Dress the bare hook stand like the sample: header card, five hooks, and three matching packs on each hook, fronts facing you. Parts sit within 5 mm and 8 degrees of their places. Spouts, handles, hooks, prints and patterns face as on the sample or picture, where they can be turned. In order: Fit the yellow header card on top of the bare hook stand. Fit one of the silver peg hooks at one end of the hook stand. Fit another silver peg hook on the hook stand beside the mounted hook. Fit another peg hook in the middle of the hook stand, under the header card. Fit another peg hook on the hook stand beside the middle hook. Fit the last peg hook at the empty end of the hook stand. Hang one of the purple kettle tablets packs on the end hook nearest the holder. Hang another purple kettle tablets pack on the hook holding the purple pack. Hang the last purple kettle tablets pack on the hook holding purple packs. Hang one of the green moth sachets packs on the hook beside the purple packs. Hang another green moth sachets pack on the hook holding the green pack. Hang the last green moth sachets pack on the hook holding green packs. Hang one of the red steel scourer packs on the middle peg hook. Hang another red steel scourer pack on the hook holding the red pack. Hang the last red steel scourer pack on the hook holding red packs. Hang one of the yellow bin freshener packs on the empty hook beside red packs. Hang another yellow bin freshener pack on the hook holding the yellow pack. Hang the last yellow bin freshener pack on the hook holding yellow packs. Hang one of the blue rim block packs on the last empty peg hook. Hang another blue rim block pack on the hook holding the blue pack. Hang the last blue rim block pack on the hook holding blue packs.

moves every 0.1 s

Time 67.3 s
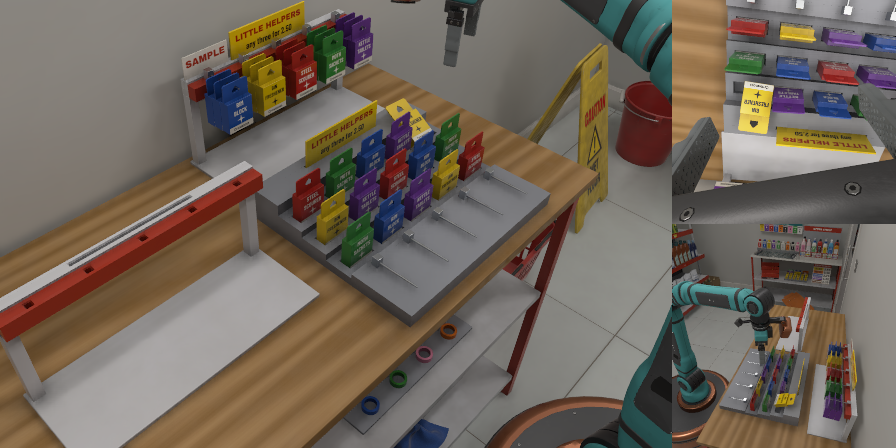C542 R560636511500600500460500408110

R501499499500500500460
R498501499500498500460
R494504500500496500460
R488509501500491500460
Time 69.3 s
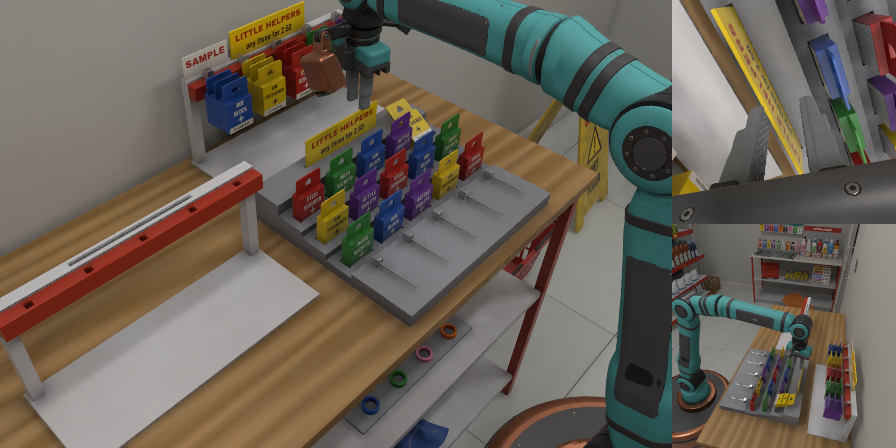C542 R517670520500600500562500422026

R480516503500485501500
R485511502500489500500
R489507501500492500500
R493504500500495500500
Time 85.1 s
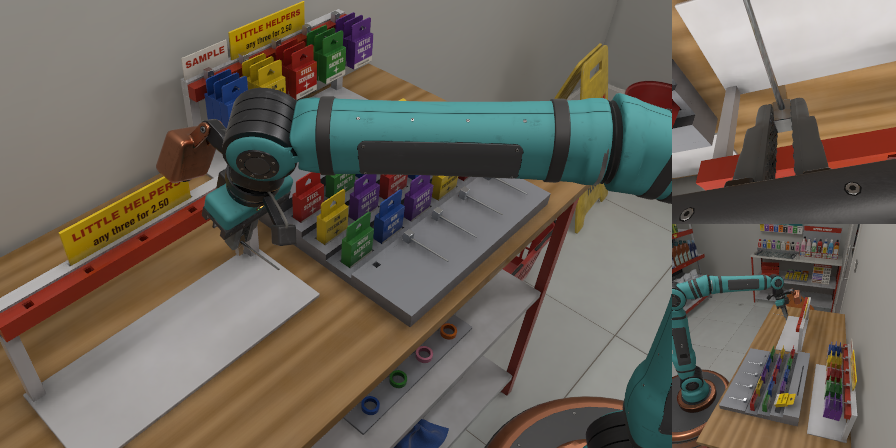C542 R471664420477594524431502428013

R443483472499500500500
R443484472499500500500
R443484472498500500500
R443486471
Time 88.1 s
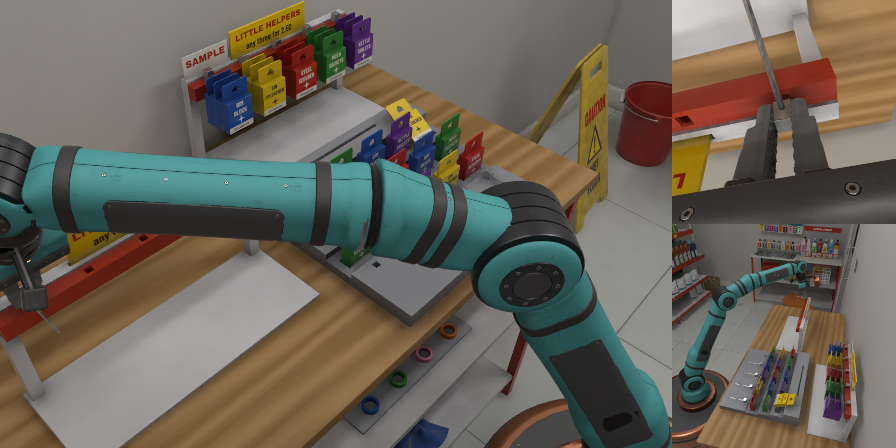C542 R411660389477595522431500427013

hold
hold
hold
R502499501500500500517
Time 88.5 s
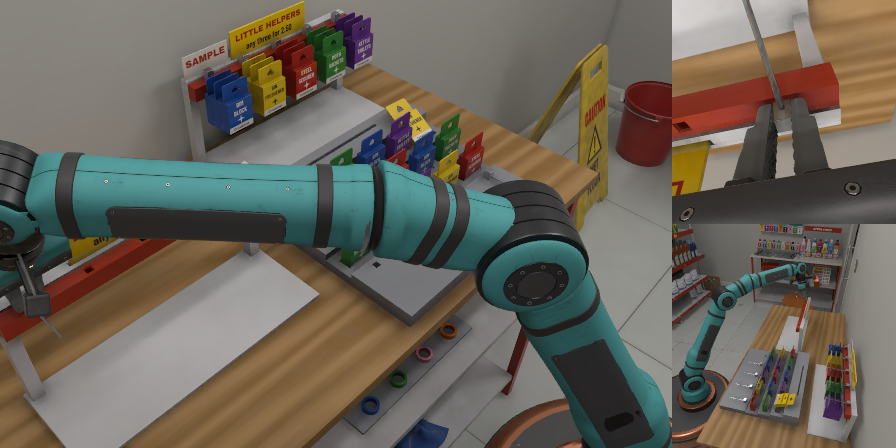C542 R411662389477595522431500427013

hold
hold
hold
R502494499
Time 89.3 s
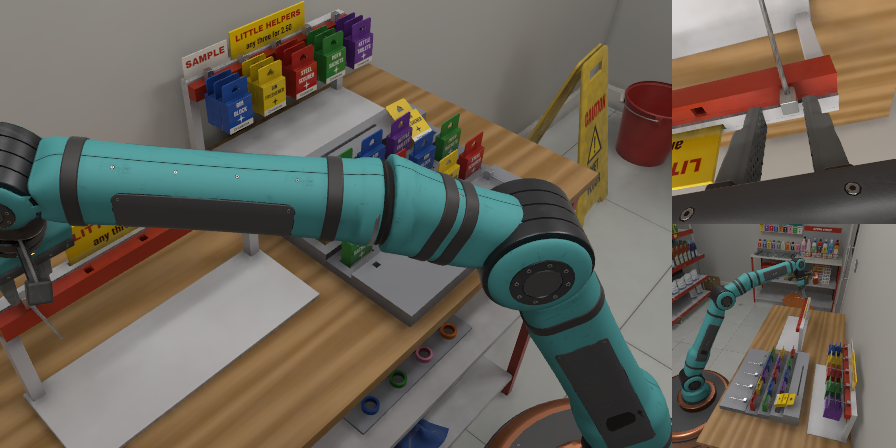C542 R414654388477595522431500427030

R535477511
R544488520
R552496527
R557501531501500500500
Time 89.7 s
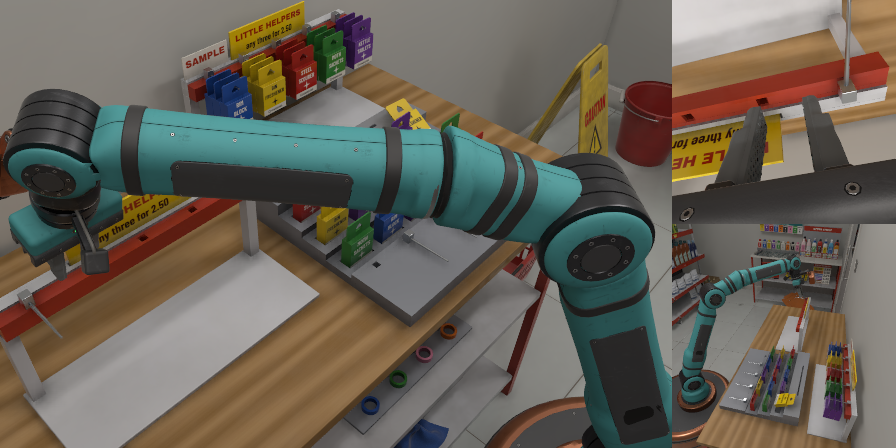C542 R429650395477595522431500427030

R558503532
R558505533
R558506533
R559506533500501501500
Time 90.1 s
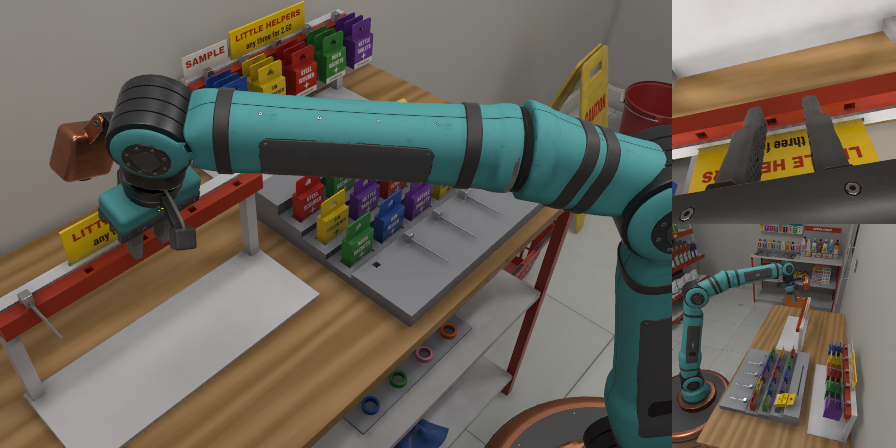C542 R449653407476594523432501427030

R558507532
R558508532
R558510533501500500500
R558511533
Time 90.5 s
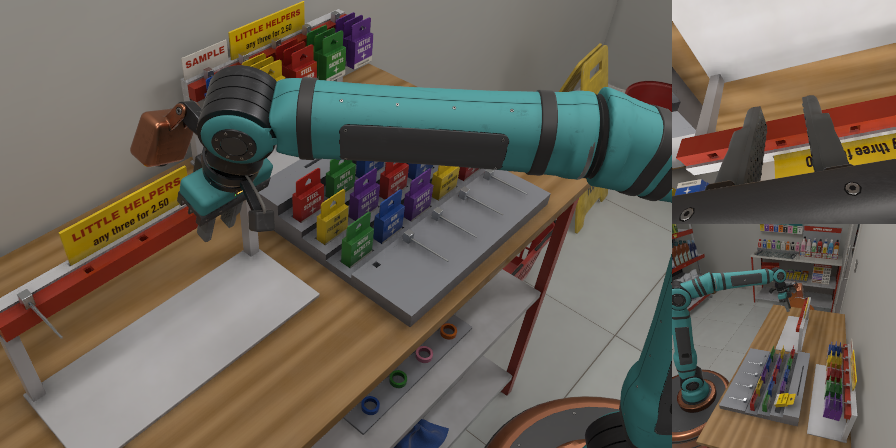C542 R469656419475594523431500428030

R558512532
R557514532
R556516531501500500500
R556518531
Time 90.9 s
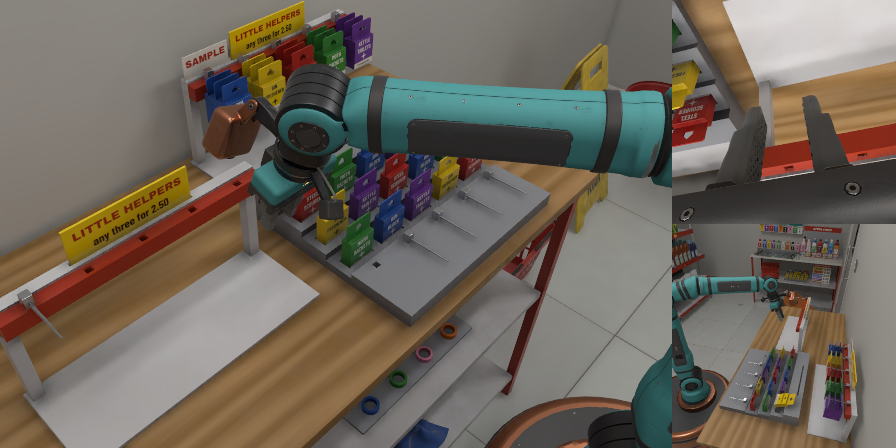C542 R489662431475594524431500427030

R555519531
R555520531
R554522530
R554524529501500500500
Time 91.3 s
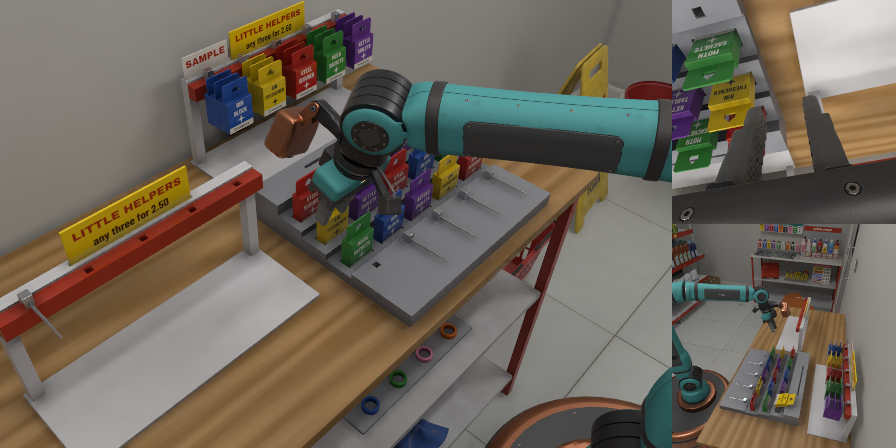C542 R508670442475594524431500427030

R553526529
R552528529
R551530529
R549531527
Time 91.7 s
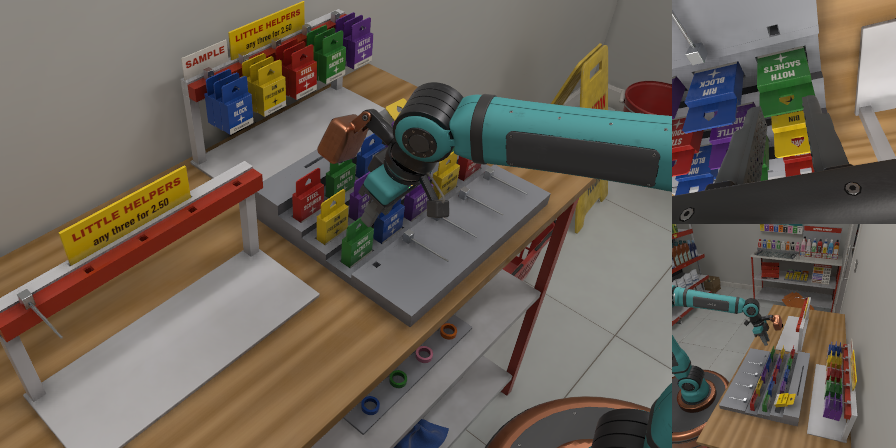C542 R526680453475594524431500427030

R546531525501501500500
R540528521
R533525518
R526519513501500500500
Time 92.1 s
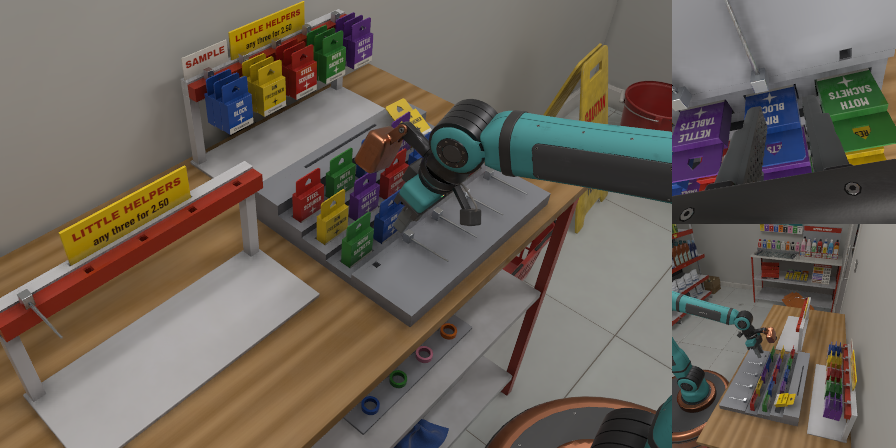C542 R540690461474593525431501428030

R519514510
R511508506
R506504502500500500500
hold
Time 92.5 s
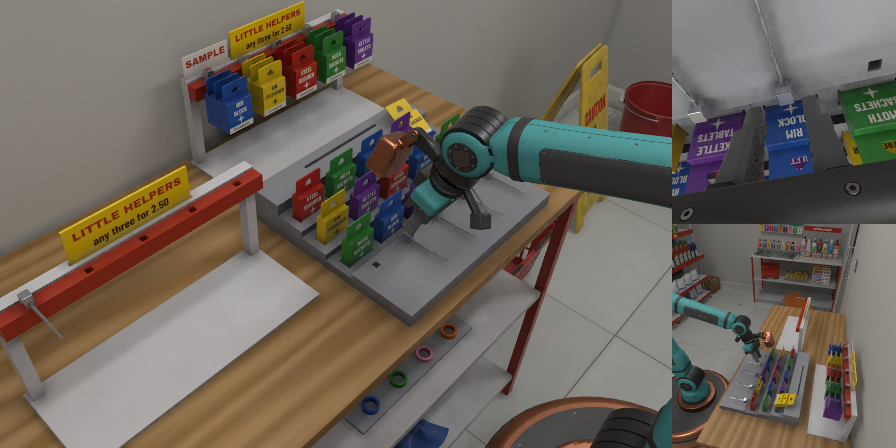C542 R543694463474593525431501428030

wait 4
R500499499
hold
hold
hold
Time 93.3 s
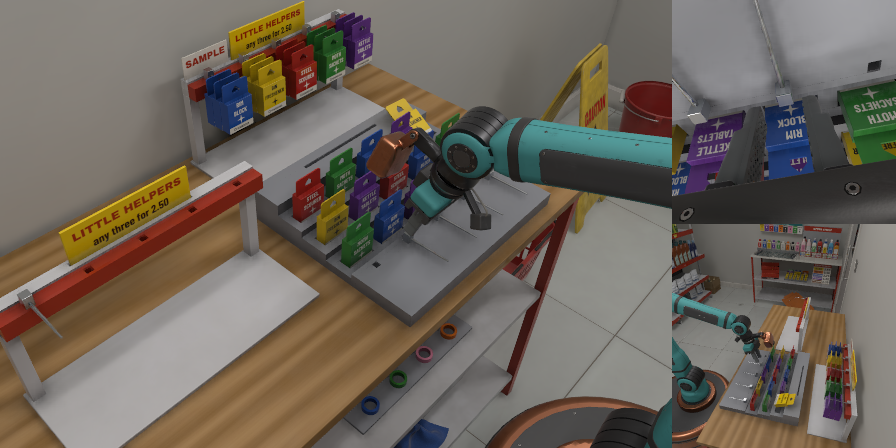C542 R543694463474593525431501428030

R499505501
R497511503
R495518505
R495520506500500501500
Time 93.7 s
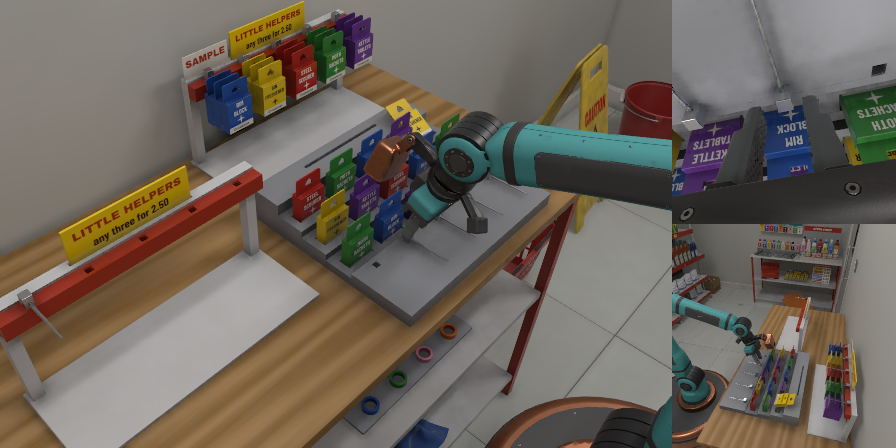C542 R542697464474593525431501428030

R496518505
R497513503
R498507501
hold
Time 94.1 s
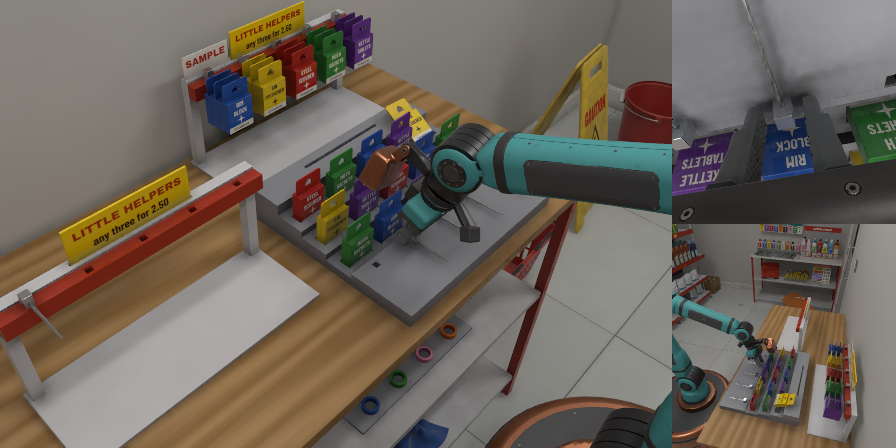C542 R541703465474593525431500428030

hold
R501499500500500500470
hold
hold
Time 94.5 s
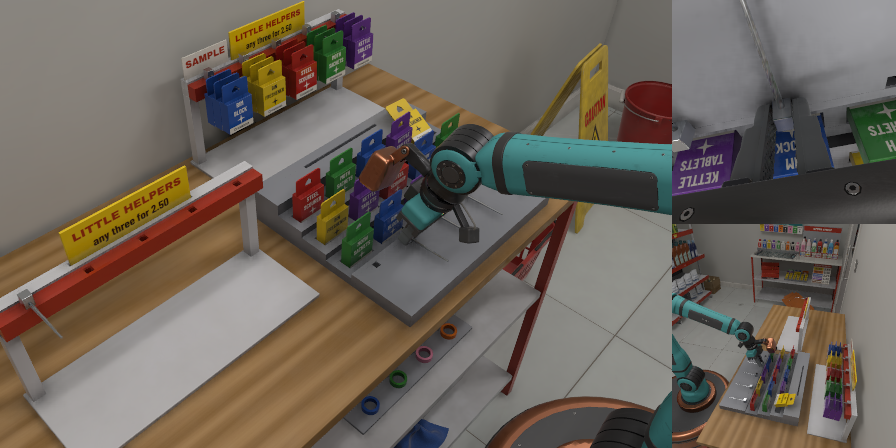C542 R541703465474593525431500428013

hold
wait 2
R501491499
R501481498
R500466497
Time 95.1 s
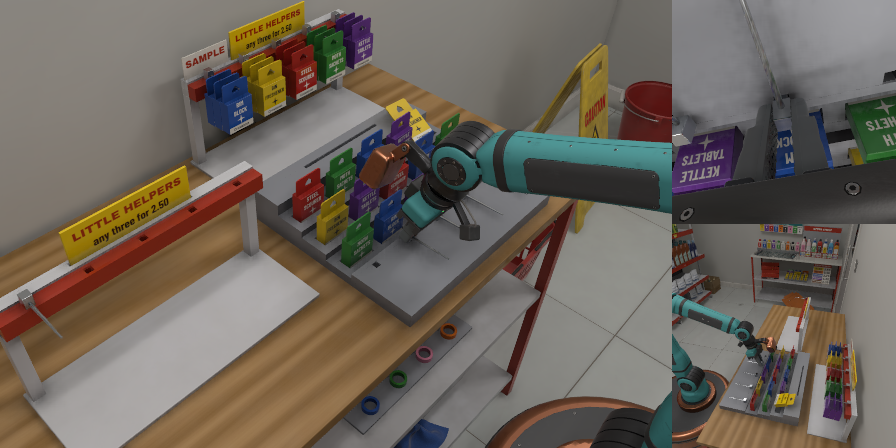C542 R541701465474593525431500428013

R497455494
R487450489
R475451484499500500500
R461460479499500499500
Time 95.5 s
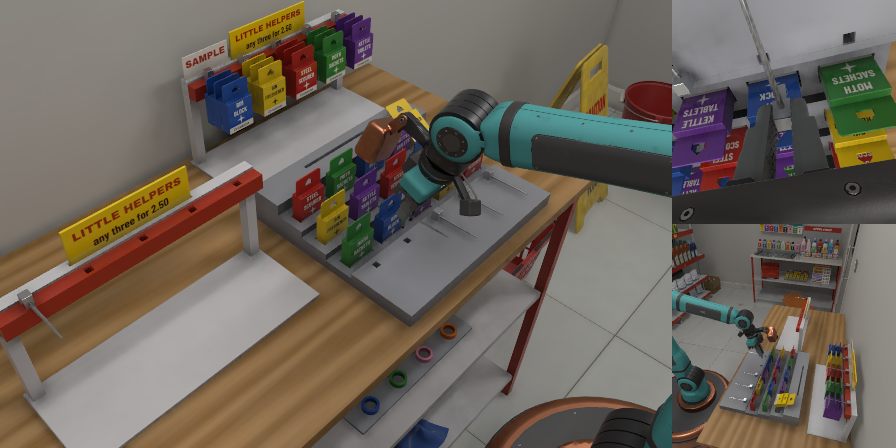C542 R537685462474593525431500428013

R452468475
R447475473
R445477471499500500500
R444478471
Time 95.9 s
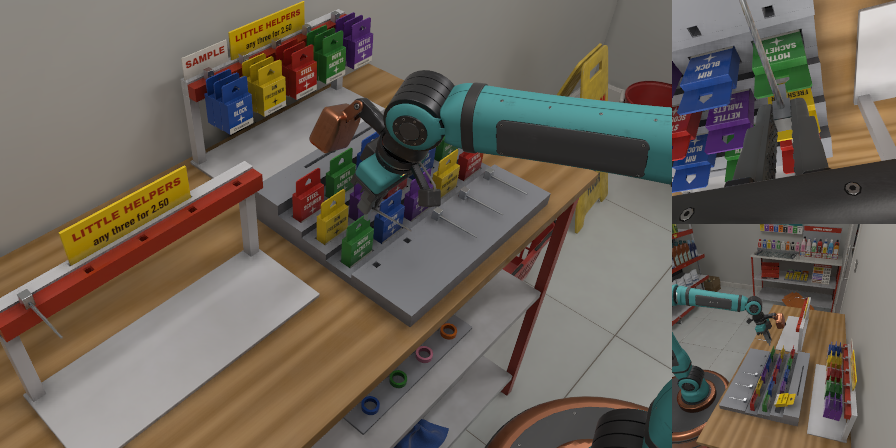C542 R519675453475594525431501428013

R443479472
R443479472499499500500
R443480471
R443481471499500500500
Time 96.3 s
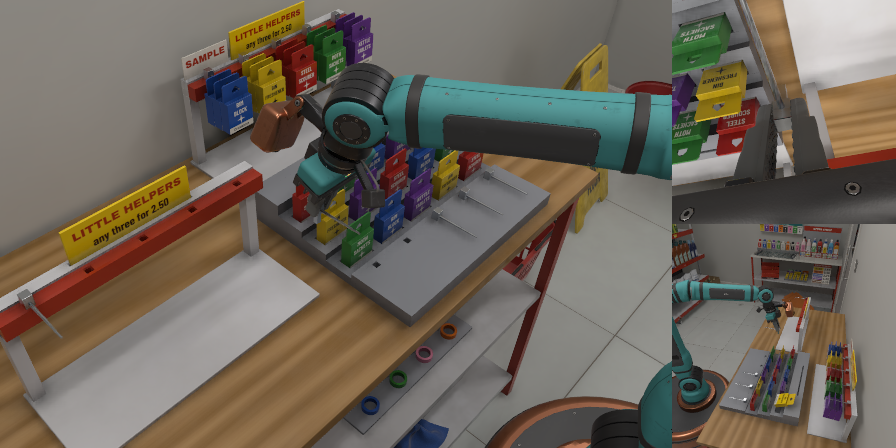C542 R498667442476594524431501427013

R444481471499500500500
R443482471
R443483471499500500500
R443484471499500500500
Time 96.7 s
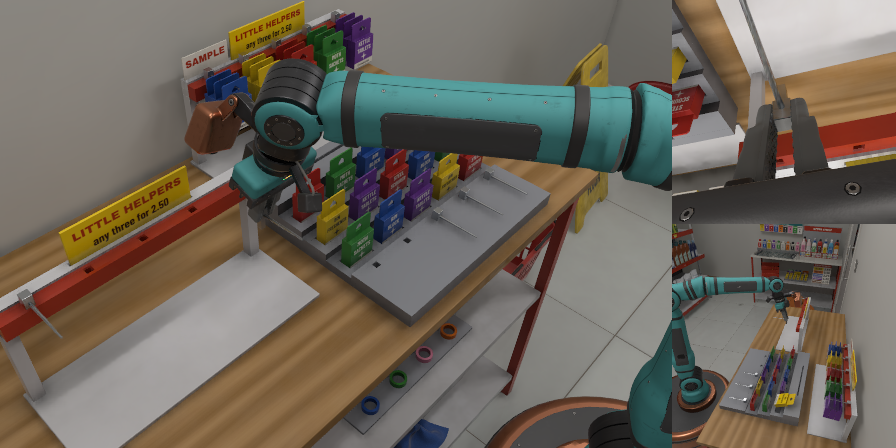C542 R478661432476594523431501428013

R443485471499500499500
R443485471
R442487471499499500500
R442488472499499500500
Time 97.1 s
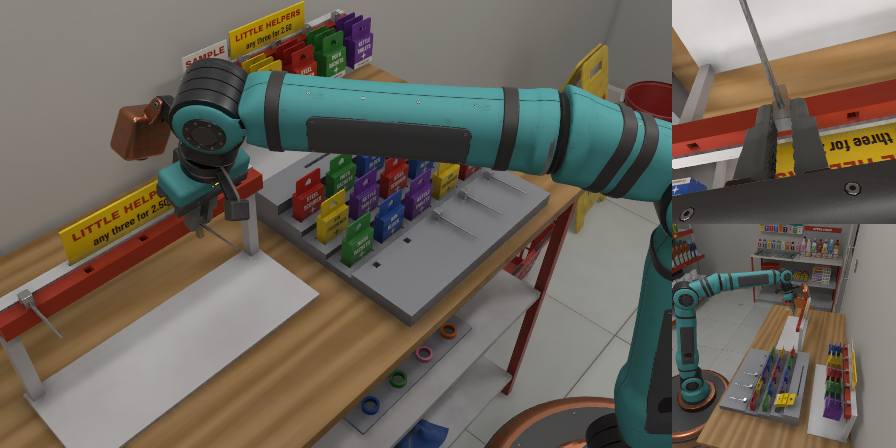C542 R457656421478595522431501427013

R443490472
R445492473499500500500
R449494474
R456495478499500500500
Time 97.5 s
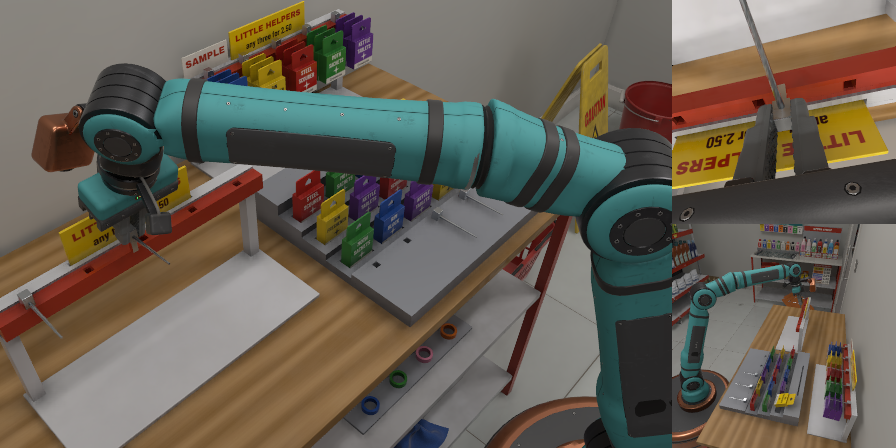C542 R437654411478595521431501427013

R464496482
R475498488
R483499492
R492498496500500500500
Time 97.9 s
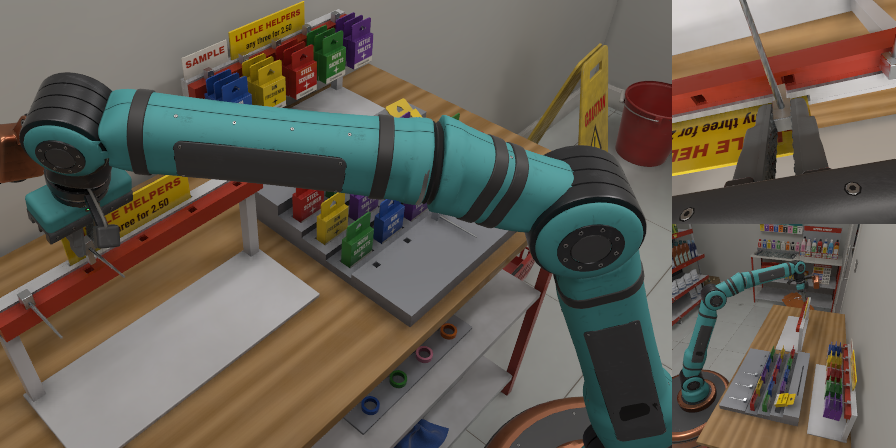C542 R426653405478595521431500427013

hold
hold
hold
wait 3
R502498502
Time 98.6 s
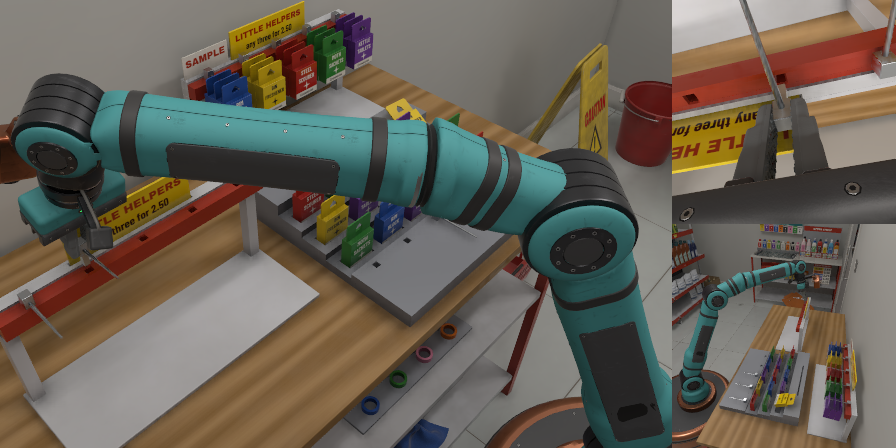C542 R425653405478595521431501427013

hold
hold
hold
hold
R502503500
